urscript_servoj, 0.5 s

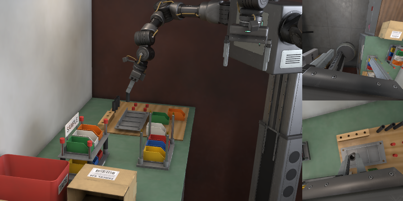R joints 86 63 -117 107 -53 -32 -22, 490 -474 209, 33 -18 -93, -48 -88 0, 19. L joints 152 49 -133 125 -76 35 -155, 400 369 546, 0 0 -100, 76 -65 0, 110. Torso joints 918. Base. Camera 1140 1410 840, -36 -87 -33, -93 37 4
servoj([1.4963, 1.0922, -2.0441, 1.8741, -0.9187, -0.5526, -0.3858]) # right
rq_move(212) # right
servoj([2.6506, 0.8543, -2.3294, 2.1776, -1.3275, 0.6046, -2.7106]) # left
rq_move(0) # left
set_torso([0.918])
set_base([0.000, 0.000, 0.0000])

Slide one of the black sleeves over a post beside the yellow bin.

servoj([1.5269, 0.8122, -2.0264, 1.9647, -1.0573, -0.5884, -0.1812]) # right
rq_move(255) # right
servoj([2.6486, 0.8565, -2.3300, 2.1805, -1.3257, 0.6013, -2.7086]) # left
set_torso([0.920])
set_base([0.000, 0.000, -0.0002])
